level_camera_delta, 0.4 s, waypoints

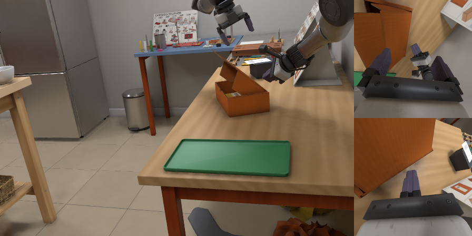R 303 365 1302, -48 57 66, 33 -58 74, 0. L 209 202 1360, 37 93 3, 92 -37 11, 94. Base. Camera 469, -4 35 94, 99 12 0

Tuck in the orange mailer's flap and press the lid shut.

R500500502500500500500 L501499497501501499500 B500500500
